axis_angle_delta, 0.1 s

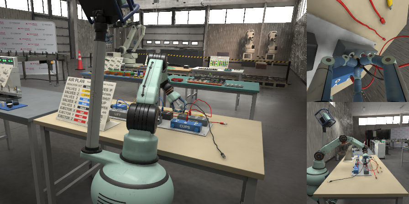R 572 4 79, 2 -66 -75, -3 -75 66, 10, tips 0 -10 130, 13 6 133, -13 7 133. Base. Camera -805 -393 510, 88 40 -25, 42 -91 3

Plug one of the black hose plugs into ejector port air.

position: 0.0 0.0 0.0; gripper: 0.0; thumb: 0.0 0.1 0.0; index: -0.8 -0.4 -0.6; middle: 0.8 -0.3 -0.5
base: 0.0 0.0 0.0
